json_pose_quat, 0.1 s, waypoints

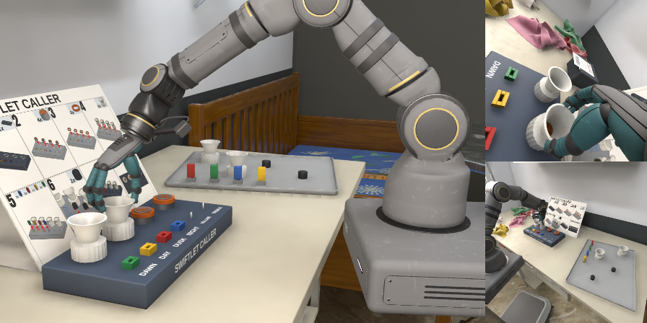R 575 4 106, -1 0 -100, 72 69 -1, 50, tips 12 7 105, 20 70 105, 6 70 105. Base. Camera 314 853 395, 5 -97 -24, -100 -6 1
{"arm": {"position": [0.575, 0.004, 0.106], "rotation": [0.004, -0.393, -0.920, 0.002], "gripper": 0.050, "thumb": [0.012, 0.007, 0.105], "index": [0.020, 0.070, 0.105], "middle": [0.006, 0.070, 0.105]}, "base": [0.000, 0.000, 0.000]}

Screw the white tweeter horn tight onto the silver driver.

{"arm": {"position": [0.573, 0.004, 0.104], "rotation": [0.003, -0.755, -0.656, 0.001], "gripper": 0.034, "thumb": [0.013, 0.018, 0.104], "index": [0.020, 0.066, 0.105], "middle": [0.005, 0.064, 0.104]}, "base": [0.000, 0.000, 0.001]}
